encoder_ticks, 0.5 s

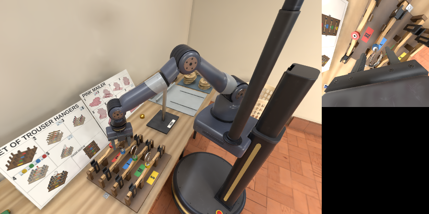R joints -66 64 53 0 63 -91, 308 552 146, 0 1 -100, -40 -91 -1, 59. Torso joints 544. Base. Camera -172 795 776, 55 -58 -60, -71 -70 4
1301,2771,2651,2051,2760,1017,59,544,0,0,2048

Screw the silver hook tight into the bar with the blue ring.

1301,2773,2646,2052,2766,259,37,544,0,0,2048
